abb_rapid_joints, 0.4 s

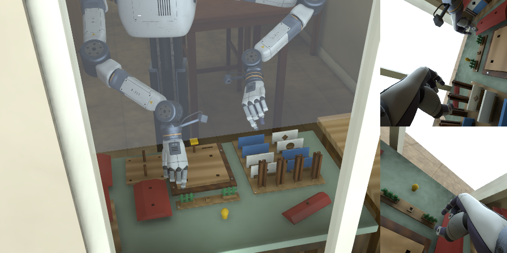R joints 66 -6 -95 50 39 -52 64, 643 121 90, -1 0 -100, 98 21 -1, 17, tips 15 24 124, 15 69 125, 6 44 74, -10 40 66, -21 39 60. L joints 23 83 -64 129 -15 -50 67, 459 367 183, 41 36 -84, -89 36 -29, 32, tips 15 -14 124, 15 -79 125, 6 -44 75, -10 -40 66, -21 -39 59. Torso joints 831. Base. Camera 1729 257 1066, -81 -8 -57, -6 100 -4
T_ROB_R: MoveAbsJ [66.1,-6.0,-95.4,50.2,38.8,-51.9,64.2], vmax, fine, tool0;
T_ROB_R: g_MoveTo 17.1;
T_ROB_R: Set_thumb [15.1,24.4,124.4];
T_ROB_R: Set_index [14.9,69.2,125.3];
T_ROB_R: Set_middle [6.2,43.7,74.5];
T_ROB_R: Set_ring [-9.9,40.0,66.3];
T_ROB_R: Set_little [-21.0,39.4,59.6];
T_ROB_L: MoveAbsJ [22.8,83.2,-63.7,129.0,-14.9,-49.5,67.5], vmax, fine, tool0;
T_ROB_L: g_MoveTo 32.3;
T_ROB_L: Set_thumb [14.9,-14.0,124.3];
T_ROB_L: Set_index [15.1,-79.0,125.2];
T_ROB_L: Set_middle [6.1,-43.5,74.6];
T_ROB_L: Set_ring [-9.6,-39.8,66.0];
T_ROB_L: Set_little [-21.0,-39.0,59.4];
Set_torso [830.9];
Set_base [0.0,0.0,0.0];

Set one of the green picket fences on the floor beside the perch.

T_ROB_R: MoveAbsJ [63.2,-11.4,-95.1,38.4,39.2,-45.5,59.5], vmax, fine, tool0;
T_ROB_R: g_MoveTo 17.4;
T_ROB_R: Set_thumb [14.5,24.2,124.4];
T_ROB_R: Set_index [14.7,69.7,125.3];
T_ROB_R: Set_middle [5.8,43.6,74.7];
T_ROB_R: Set_ring [-10.0,39.4,66.1];
T_ROB_R: Set_little [-20.7,39.4,59.7];
T_ROB_L: MoveAbsJ [33.0,83.6,-59.1,115.8,25.7,-38.8,50.5], vmax, fine, tool0;
T_ROB_L: g_MoveTo 32.7;
T_ROB_L: Set_thumb [14.3,-13.3,124.0];
T_ROB_L: Set_middle [6.0,-43.5,74.2];
T_ROB_L: Set_ring [-9.7,-39.7,65.9];
T_ROB_L: Set_little [-21.5,-38.8,59.6];
